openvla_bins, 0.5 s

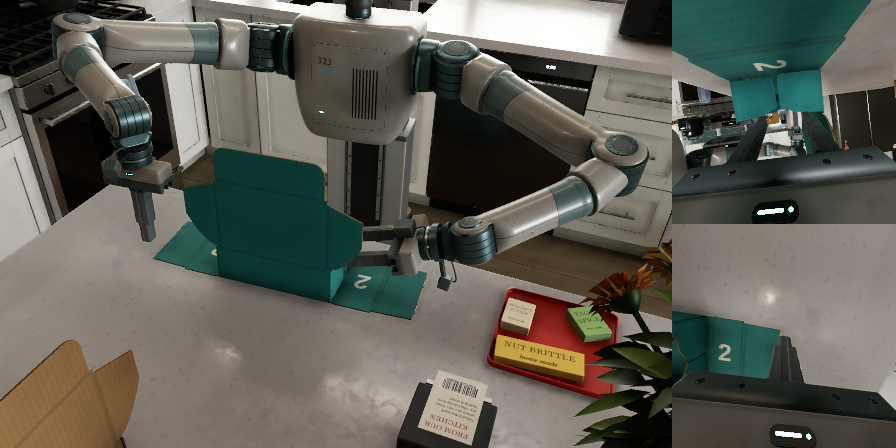R -387 21 1269, -2 84 54, -95 -18 26, 0. L 6 45 1189, -91 6 40, -30 56 -77, 64. Base. Camera 808, 1 -82 -58

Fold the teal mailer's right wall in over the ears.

123 149 142 133 129 126 0 128 128 128 128 128 128 128 128 128 128
